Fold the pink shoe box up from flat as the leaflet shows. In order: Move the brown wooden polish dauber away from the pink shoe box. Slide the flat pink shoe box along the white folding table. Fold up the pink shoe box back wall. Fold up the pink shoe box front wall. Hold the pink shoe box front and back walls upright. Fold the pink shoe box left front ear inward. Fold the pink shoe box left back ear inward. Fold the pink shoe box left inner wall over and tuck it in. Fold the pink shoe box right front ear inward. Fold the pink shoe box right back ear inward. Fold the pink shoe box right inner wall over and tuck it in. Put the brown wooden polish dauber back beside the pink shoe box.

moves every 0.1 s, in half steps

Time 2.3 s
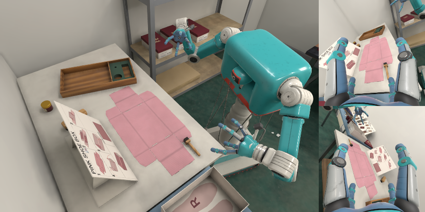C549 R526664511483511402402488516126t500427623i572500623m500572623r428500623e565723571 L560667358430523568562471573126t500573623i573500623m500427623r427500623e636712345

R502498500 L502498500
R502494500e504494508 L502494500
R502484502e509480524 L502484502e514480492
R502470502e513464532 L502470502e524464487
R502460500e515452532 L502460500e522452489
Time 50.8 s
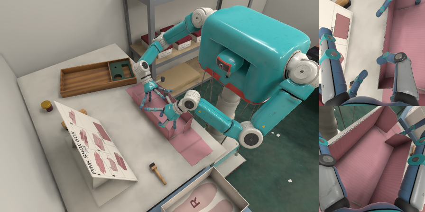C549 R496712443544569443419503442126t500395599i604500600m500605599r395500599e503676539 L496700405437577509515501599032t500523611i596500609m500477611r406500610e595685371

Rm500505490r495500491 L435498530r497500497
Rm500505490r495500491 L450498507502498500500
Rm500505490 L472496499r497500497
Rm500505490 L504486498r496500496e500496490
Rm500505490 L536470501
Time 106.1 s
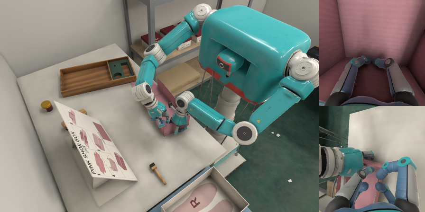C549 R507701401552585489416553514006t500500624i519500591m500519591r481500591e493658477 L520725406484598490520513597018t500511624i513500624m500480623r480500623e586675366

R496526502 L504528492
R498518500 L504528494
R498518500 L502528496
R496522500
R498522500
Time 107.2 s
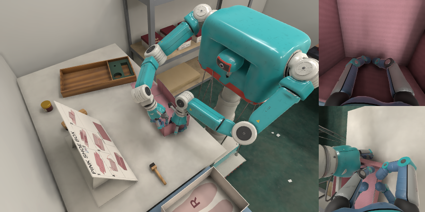C549 R506703401552585489416553514005t500501623i519500591m500519591r481500591e493659478 L520725406485598490519513597018t500511624i513500625m500480623r480500623e585675367

R475428533498500502500t500499500 L500506500490496502500t500503500i503500500m500497500r497500500
R479452547486496506500 L500494500496506496500t500504499i504500499m500495500r495500500
R489480558476492511500 L498480502504514488500t500511499i511500498m500492500r492500500
R495490562472492513500e482518596 L498468502508510480500t500521499i520500498m500484501r484500501
R497490562470492515500 L502466500507504476500t500523500i523500499m500478500r479500500
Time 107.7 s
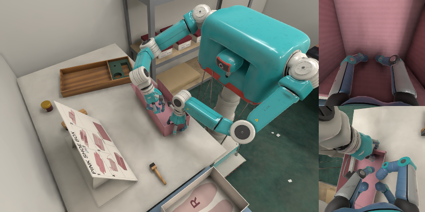C549 R501692414546586478412548503006t500500623i519500591m500519591r481500591e487659496 L520722406494600493527508596041t500524623i524500623m500470623r471500623e583672367

R496492564470490517500 L506472496502500482500i516500500m500485500r485500500
R494496568470490517500 L508478490492500490500t500507500m500494500r494500500
R492496572472492517500 L519486476490498494500m500501500r501500500
R492498580472492521500 L531494461492496496500i501500500m500503500e517498468
R490500586475492523500 L537498453494494496500m500503500e523496455
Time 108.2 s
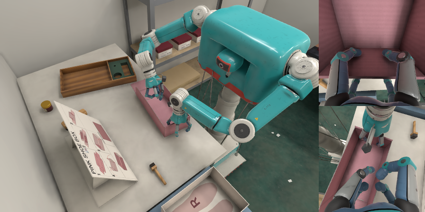C549 R499691433533584457406529484006t500500623i519500591m500519591r481500591e488662526 L524718400505599489526509596068t500540623i540500623m500458623r459500623e582669364

R486502592479492525500 L537498453494494496500e519486452
R484504598481494526500 L537498453494496496500e519480452
R484504600481494526500 L533496459494496496500e517476456
R482506600481494526500 L518488484502496500500e511484470
R484506594483496526500 L498482506510498506500e506494486
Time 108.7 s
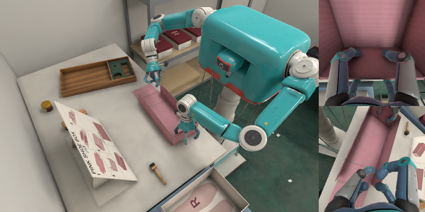C549 R494692459515580442403500475006t500500623i519500591m500519591r481500591e502654560 L532717389507599486522512597067t500540623i540500623m500460623r460500623e586665353

R491502558490498516500 L494484510508500506500
R498500518
R498500500500500500500
hold
L498492504502500500500t500496500i496500500m500504500r504500500
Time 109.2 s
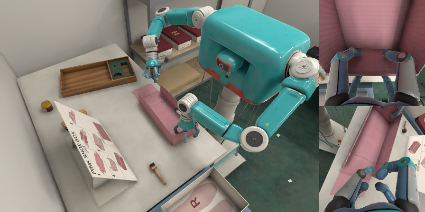C549 R492693467510579439404492474006t500500623i519500591m500519591r481500591e507650569 L531715391505599490522509597066t500540623i540500623m500460623r460500623e587664352

L494458510508500506500t500495500i495500500m500505500r505500500
L486424518514502510500t500495500i495500500m500505500r505500500e489460478
R502498500 L479426529520502514500t500496500i494500499m500506499r507500499e488460480
L473450541524500515500t500487496i481500494m500519494r519500494
R502498500 L465482555526500515500t500495499i493500498m500507498r507500498
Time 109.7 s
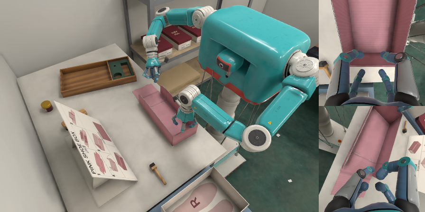C549 R492693467510579439404492474006t500500623i519500591m500519591r481500591e507650569 L526701398495600505523496597047t500531622i530500622m500470622r471500622e585659349

L461514563526500515500t500503501i504500501m500496501r496500501
L471550551518500512500
L483576530510500506500i507500502m500493502r493500502e515550532
L492590512504500504500e521548528
L500590504e521538522
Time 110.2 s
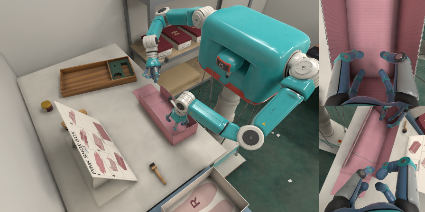C549 R492693467510579439404492474006t500500623i519500591m500519591r481500591e507650569 L519716409487597519524484596053t500533623i533500623m500467623r467500623e586669358

L502566502e514524514
L502540500
L500518500
hold
hold
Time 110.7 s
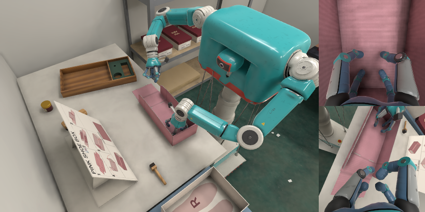C549 R493693467510579439404492474006t500500623i519500591m500519591r481500591e507650569 L519725409486597519524485596053t500534623i534500623m500467622r467500622e588672360

Ri500500501
Rt500489504i505500511m500503509r495500511 Lm500499502r498500502
Rt500466508i528500528m500517526r472500527 Lm500498502
Rt500444504i557500525m500539531r443500525
Rt500442496i566500507m500547521r434500507 Lr498500502
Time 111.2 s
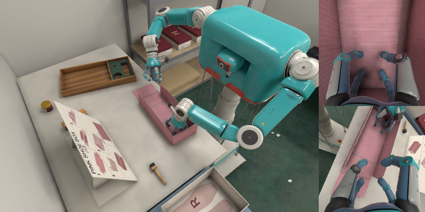C549 R492693467510579439404492474056t500467631i545500619m500536617r455500619e507650568 L519725409486597518524485596053t500534623i534500623m500467622r467500622e588672360

Rt500460492i550500491m500533507r450500491 Lm500498502
Rt500481494i525500488m500519499r475500488
Ri510500493r491500493 Lm500497502r497500503
hold
R506498498t500504500m500496500 Lm500497502
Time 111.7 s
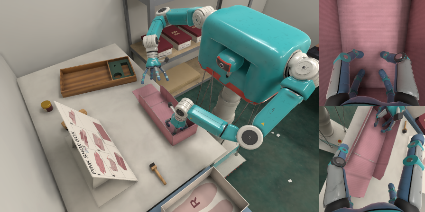C549 R493693467510579439404492474126t500428623i595500609m500573623r405500610e507650569 L519725409486597518524485596053t500534623i534500623m500467623r467500623e588672360

R542494485500494496500t500512500m500488500 L502518498
R581490472498488490500t500512500m500489500 L502520498r496500502
R597488468498486490500t500510499m500490499 Lm500496502
R593494470500488490500t500506499m500490499
R561528477t500505500m500489500 Lr495500502
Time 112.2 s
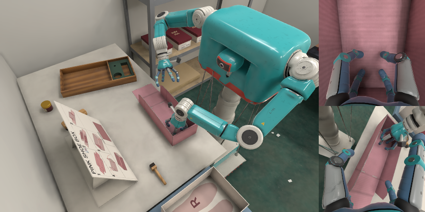C549 R513691460521577440406498465100t500443623i596500608m500557623r405500610e506656564 L519725409487597518524485596053t500534623i534500623m500467623r467500623e588672360

R526562483500502496500t500505500m500488500
R488548484498506496500t500506500m500488498 Lm500495502
R458518481500508498500t500507500m500488495
R445504479500508500500t500508500m500488491 Lr494500502
R447502473500508500500t500508499m500487490
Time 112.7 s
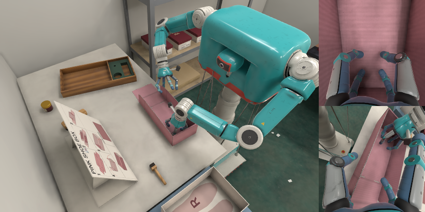C549 R509701455520576438405500470072t500453623i596500608m500538618r405500610e507663560 L519725409486597518524485596053t500534623i534500623m500467623r467500623e588672360

R455500445t500508497m500488493 Lm500494502
R470498415t500509494m500489497
R506498406t500511491m500497499 L502520498
R542498415t500512491m500496499 Lr493500503
R559498445t500509494
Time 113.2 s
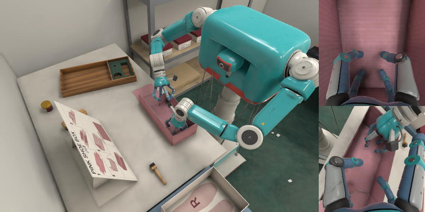C549 R507701435518576438404500472043t500469614i596500608m500525611r405500609e500673539 L519725409486597518524485596053t500534623i534500623m500467623r467500623e588672360

R559496473t500507498 Lm500493502
R544498491t500505499
R520496500t500496502i499500501m500496498
R484482502t500501500i499500500m500499500 Lr492500503
R454468505500502500500t500503500i500500499
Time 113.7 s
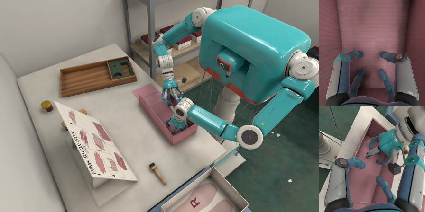C549 R515699432518576438404500472035t500473612i596500609m500521610r405500610e501676535 L519725409487597518524485596053t500534623i534500623m500467623r467500623e587672360

R438454515500508500500t500504499i501500499r498500498 Lm500492502
R434448522500516500500
R424466510500520500500 Lr491500503
R414488494500520500500
R410498486500520500500
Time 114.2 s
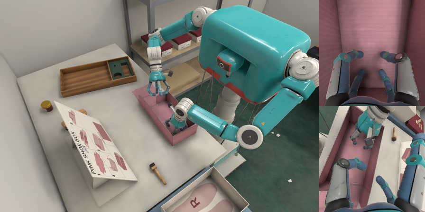C549 R495690434509576436401500486032t500477612i597500608m500522611r405500610e496668538 L519725409487597518524485596053t500534623i534500623m500467623r467500623e587672360

R408500484500522500500 Lm500491502
R410500484500522500500
R410500484500522500500 Lr490500503
R408500484500522500500
R414508488500522500500
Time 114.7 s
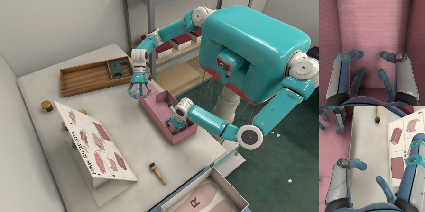C549 R470690430496576435400500506032t500477612i597500608m500522611r405500610e492666532 L519725409487597518524485596053t500534623i534500623m500467623r467500623e587672360

R442538495500518502500 Lm500490501
R476564507500516502500 Lr489500502
R517550532502516500500 Lm500490502
R551520551500516500500
R579504530500510500500 Lr489500503
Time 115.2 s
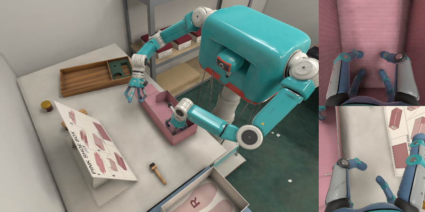C549 R467701436485576437403500523032t500477612i597500608m500522611r405500610e498671537 L519725409487597518524485596053t500534623i534500623m500467622r467500622e587672360

R594500492r499500499
R579500450 Lm500489502r488500503
R554498423500500500500r498500498 Lm500489503
R522498419
R496498432
